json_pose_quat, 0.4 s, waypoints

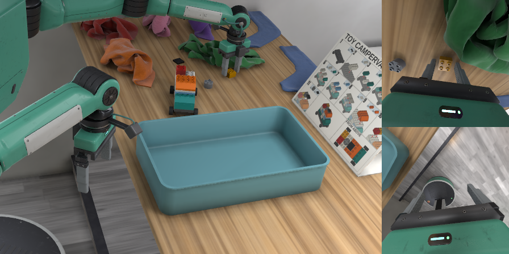R 506 -204 226, 0 0 -100, 0 -100 0, 110. L 628 732 22, 0 -1 -100, 61 79 -1, 48. Base. Camera 891 -1080 1025, -17 80 -57, 96 27 10
{"right": {"position": [0.506, -0.204, 0.226], "rotation": [0.001, 1.000, 0.000, -0.001], "gripper": 0.110}, "left": {"position": [0.628, 0.732, 0.022], "rotation": [0.002, 0.324, 0.946, -0.004], "gripper": 0.048}, "base": [0.000, 0.000, 0.000]}

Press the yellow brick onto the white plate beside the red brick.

{"right": {"rotation": [0.000, 1.000, 0.000, -0.001]}, "left": {"position": [0.628, 0.732, 0.020], "rotation": [0.003, 0.324, 0.946, -0.002], "gripper": 0.008}}
